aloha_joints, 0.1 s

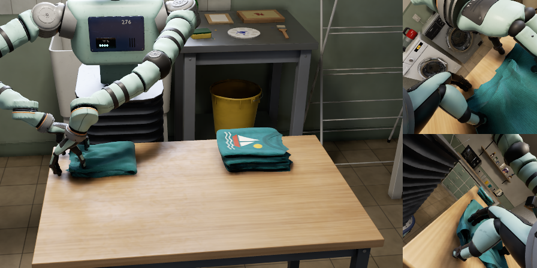R joints 45 68 -63 111 125 -43 -54, 382 -150 21, 0 24 -97, 0 97 24, 61, tips 12 3 104, 18 76 105, 3 77 105. L joints 86 -1 -79 39 115 -67 -21, 502 -152 20, 0 23 -97, 1 97 23, 62, tips 13 -2 104, 18 -77 105, 4 -77 105. Torso joints 239. Base. Camera 2079 33 941, -88 12 -46, 12 99 2
[1.509, -0.020, -1.377, 0.684, 2.003, -1.172, -0.358, 0.77, 0.013, -0.002, 0.104, 0.018, -0.077, 0.105, 0.004, -0.077, 0.105, 0.792, 1.186, -1.100, 1.940, 2.178, -0.759, -0.945, 0.76, 0.012, 0.003, 0.104, 0.018, 0.076, 0.105, 0.003, 0.077, 0.105, 0.239, 0.000, 0.000, 0.000]

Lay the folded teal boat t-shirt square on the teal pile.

[1.499, 0.008, -1.383, 0.731, 1.989, -1.155, -0.346, 0.49, 0.014, -0.021, 0.103, 0.017, -0.065, 0.105, 0.004, -0.070, 0.105, 0.797, 1.172, -1.102, 1.928, 2.175, -0.760, -0.942, 0.71, 0.012, 0.006, 0.104, 0.018, 0.074, 0.105, 0.003, 0.076, 0.105, 0.239, 0.000, 0.000, 0.000]
